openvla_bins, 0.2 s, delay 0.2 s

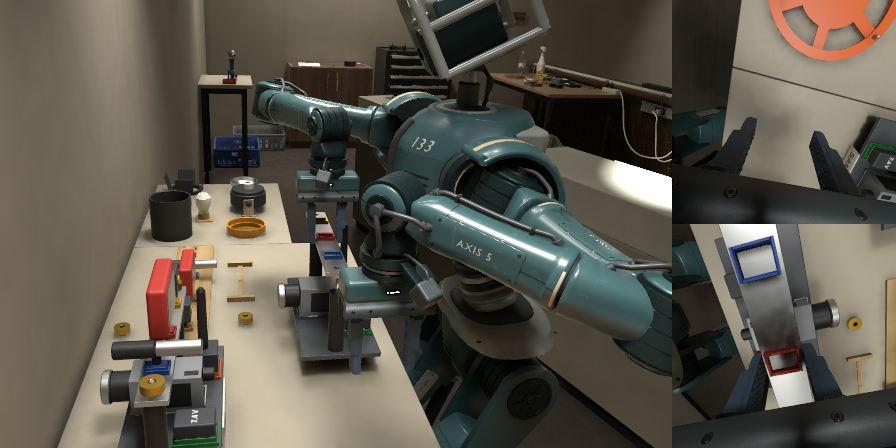R -20 22 1136, -4 94 35, -99 2 -16, 39. L 58 171 761, -4 94 34, -98 3 -19, 57. Base. Camera 628, 4 -94 -35

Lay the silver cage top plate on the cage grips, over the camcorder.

128 129 128 128 128 128 66 128 128 128 128 128 128 133 128 128 128
